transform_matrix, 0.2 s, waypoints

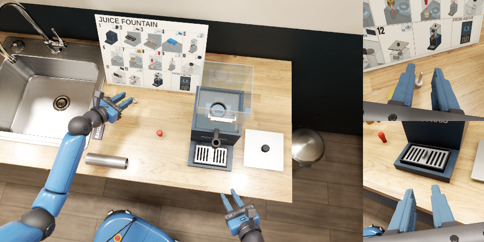R 549 -249 108, 53 62 -57, 76 -65 0, 26. L 698 262 99, 85 -15 -50, -17 -99 0, 28. Base. Camera 463 -135 992, 27 17 -95, 47 -88 -2
right matrix: 0.373 0.760 0.531 0.549 0.437 -0.649 0.622 -0.249 0.818 0.000 -0.575 0.108; gripper: 0.026
left matrix: 0.493 -0.170 0.853 0.698 -0.084 -0.985 -0.148 0.262 0.866 0.002 -0.500 0.099; gripper: 0.028
base: 0.000 0.000 0.000

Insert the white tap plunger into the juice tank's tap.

right matrix: 0.374 0.760 0.531 0.549 0.438 -0.650 0.622 -0.249 0.818 0.000 -0.576 0.108
left matrix: 0.493 -0.170 0.853 0.704 -0.084 -0.985 -0.148 0.261 0.866 0.001 -0.500 0.092
